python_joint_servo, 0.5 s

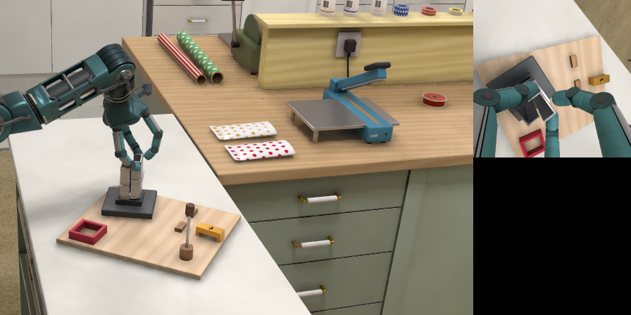R joints -23 22 93 30 -96 89, 523 221 138, 39 -3 -92, 38 -90 19, 29, tips 0 -30 152, 8 5 145, -26 15 152. Torso joints 812. Base. Camera 524 -1317 877, 12 90 -43, 99 -9 9
arm.servo_j([-0.406, 0.386, 1.625, 0.520, -1.675, 1.560])
arm.gripper.move(0.029)
arm.move_thumb(0.000, -0.030, 0.152)
arm.move_index(0.008, 0.005, 0.145)
arm.move_middle(-0.026, 0.015, 0.152)
torso.move(0.812)
base.move(0.000, 0.000, 0.000)

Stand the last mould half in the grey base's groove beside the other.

arm.servo_j([-0.412, 0.384, 1.604, 0.515, -1.656, 1.565])
arm.gripper.move(0.015)
arm.move_thumb(0.000, -0.014, 0.146)
arm.move_index(0.007, 0.004, 0.145)
arm.move_middle(-0.006, 0.003, 0.143)
